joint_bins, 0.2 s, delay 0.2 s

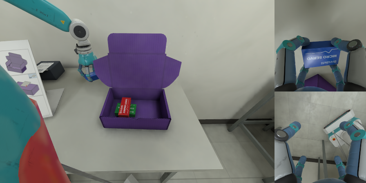R joints 38 103 -113 133 27 -32 -25, 106 -470 75, 0 0 -100, -13 99 0, 102, tips 0 -58 123, 57 0 123, 0 58 123, -57 0 123. L joints 30 85 -67 94 -97 52 66, 330 545 70, -1 2 -100, 68 73 0, 62, tips 0 38 123, 37 0 123, 0 -37 123, -37 0 123. Torso joints 579. Base. Head 42 42. Camera 138 56 380, 55 50 -67, 67 -74 0

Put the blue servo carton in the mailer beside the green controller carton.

128 128 128 128 128 128 128 206 128 128 128 128 128 128 128 128 128 128 128 128 115 144 127 167 99 118 158 96 128 128 128 128 128 128 128 128 128 128 128 128 128 128 128 128 128 128
